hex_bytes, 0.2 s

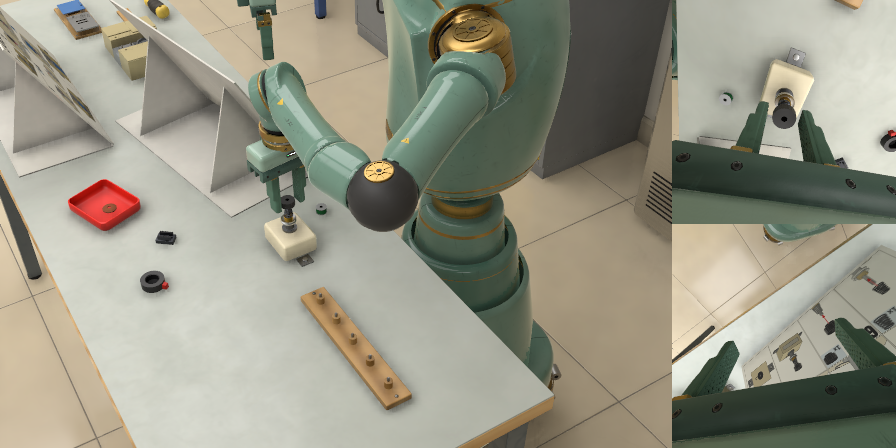R -165 842 1548, 0 100 0, 16 0 -99, 110. L -112 931 1161, 0 100 1, -81 0 -59, 35. Base. Camera 1032, -2 65 76, 100 3 0

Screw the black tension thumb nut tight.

8008008008008008000007FC7FE8067F37F52AFAD8800800800
